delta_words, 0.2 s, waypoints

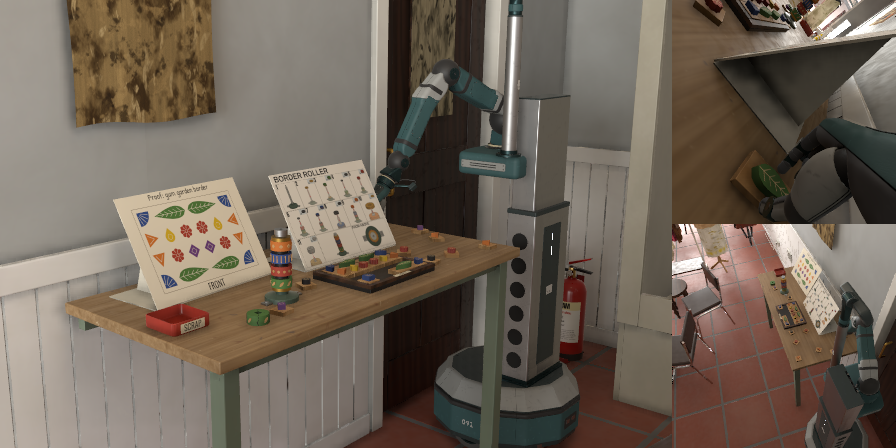R 121 641 2774, -14 98 13, -68 0 -73, 19, tips 15 23 125, 15 71 126, 6 43 74. Base. Camera 674, 0 23 97, 100 0 0

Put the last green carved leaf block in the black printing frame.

R down 5 cw 1 tipleft 1t500500500i500500500m500500500 B501500500
